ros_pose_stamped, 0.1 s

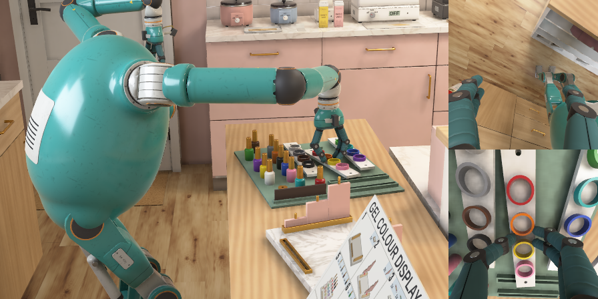R 567 -268 38, 1 -5 -100, 100 -7 2, 26, tips 0 -21 145, 12 23 147, -12 22 147. L 265 350 218, 0 0 -100, 0 -100 0, 126, tips 0 75 145, 12 -74 147, -12 -74 147. Base. Camera -465 -1842 750, 38 86 -34, 91 -42 -4
right_pose: {position: {x: 0.5671, y: -0.2681, z: 0.0378}, orientation: {x: 0.732, y: 0.681, z: -0.011, w: 0.023}}
right_gripper: {position: 0.0261}
right_thumb: {thumb_x: 0.0000, thumb_y: -0.0207, thumb_z: 0.1454}
right_index: {index_x: 0.0115, index_y: 0.0227, index_z: 0.1469}
right_middle: {middle_x: -0.0115, middle_y: 0.0224, middle_z: 0.1472}
left_pose: {position: {x: 0.2646, y: 0.3496, z: 0.2180}, orientation: {x: 1.000, y: 0.000, z: 0.000, w: 0.001}}
left_gripper: {position: 0.1261}
left_thumb: {thumb_x: 0.0000, thumb_y: 0.0751, thumb_z: 0.1454}
left_index: {index_x: 0.0115, index_y: -0.0741, index_z: 0.1465}
left_middle: {middle_x: -0.0115, middle_y: -0.0741, middle_z: 0.1465}
base: {forward: 0.0000, left: 0.0000, turn_left: 0.000}

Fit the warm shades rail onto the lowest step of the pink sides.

right_pose: {position: {x: 0.5666, y: -0.2682, z: 0.0365}, orientation: {x: 0.732, y: 0.681, z: -0.012, w: 0.022}}
right_gripper: {position: 0.0103}
right_thumb: {thumb_x: 0.0000, thumb_y: 0.0024, thumb_z: 0.1356}
right_index: {index_x: 0.0115, index_y: 0.0041, index_z: 0.1401}
right_middle: {middle_x: -0.0115, middle_y: 0.0030, middle_z: 0.1400}
left_pose: {position: {x: 0.2646, y: 0.3495, z: 0.2181}, orientation: {x: 1.000, y: 0.000, z: 0.000, w: 0.001}}
